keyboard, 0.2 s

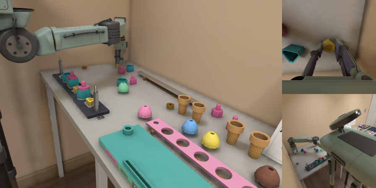R -120 342 1258, 1 100 0, -48 1 88, 35. Base. Camera 370, 2 41 91, 100 -6 0

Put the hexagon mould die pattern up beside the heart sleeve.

> r4 x35
